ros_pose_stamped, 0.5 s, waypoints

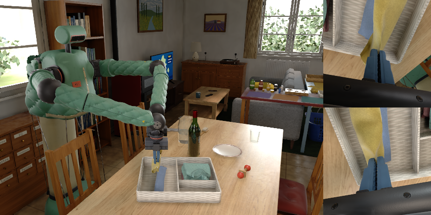R 934 -299 154, -1 0 -100, 87 49 0, 3. L 855 -159 154, -1 0 -100, -87 -49 1, 2. Base. Camera 1540 -1344 811, -46 84 -30, 88 48 0
right_pose: {position: {x: 0.9336, y: -0.2990, z: 0.1544}, orientation: {x: -0.505, y: -0.863, z: 0.000, w: 0.003}}
right_gripper: {position: 0.0034}
left_pose: {position: {x: 0.8553, y: -0.1590, z: 0.1545}, orientation: {x: 0.862, y: -0.506, z: -0.004, w: 0.001}}
left_gripper: {position: 0.0021}
base: {forward: 0.0000, left: 0.0000, turn_left: 0.000}

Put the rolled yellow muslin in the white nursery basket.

right_pose: {position: {x: 0.9644, y: -0.3119, z: 0.1115}, orientation: {x: -0.520, y: -0.853, z: 0.030, w: 0.019}}
right_gripper: {position: 0.0044}
left_pose: {position: {x: 0.8897, y: -0.1708, z: 0.1108}, orientation: {x: 0.853, y: -0.521, z: -0.020, w: 0.031}}
left_gripper: {position: 0.0049}
base: {forward: 0.0000, left: 0.0001, turn_left: 0.000}
